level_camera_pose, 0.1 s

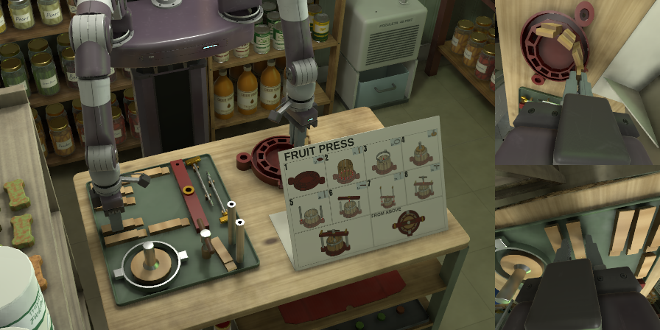R -326 1256 1097, 1 100 1, -34 0 94, 31. L 137 1155 1288, 1 100 -1, 53 -1 -85, 8. Base. Camera 2173, 0 69 72, 100 -1 0
R418814524501600501466500594031 L534789572501600499553499415008 B500500500

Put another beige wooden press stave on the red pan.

R419817524501600501466500594031 L534794572500600500553499415000
